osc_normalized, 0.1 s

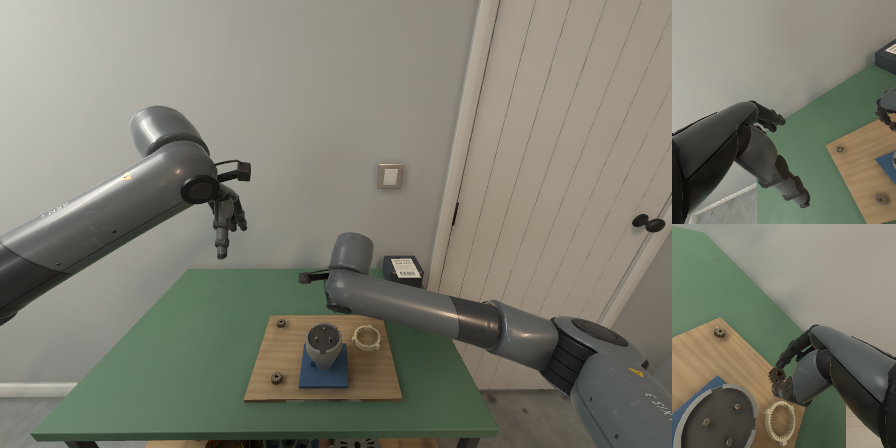R 617 -64 140, 0 0 -100, 100 6 0, 8, tips 16 28 123, 25 62 125, 6 44 64, -13 42 56. L 606 148 338, 0 0 -100, -100 0 0, 96, tips 17 13 122, 29 -106 123, 6 -107 125, -18 -107 121. Base. Camera 142 -11 562, 91 -11 -40, -12 -99 0

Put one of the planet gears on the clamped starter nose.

[-0.101, 0.059, 0.029, -0.001, -0.011, 0.087, 1.00, 0.000, 0.000, 0.000, 0.000, 0.000, 0.000, 0.000, 0.000, 0.000, 0.000, 0.000, 0.000, 0.000, 0.000, 0.000, 0.000, 0.000, 0.000, -1.00, 0.000, 0.000, 0.000, 0.000, 0.000, 0.000, 0.000, 0.000, 0.000, 0.000, 0.000, 0.000, 0.000, 0.000, 0.000]
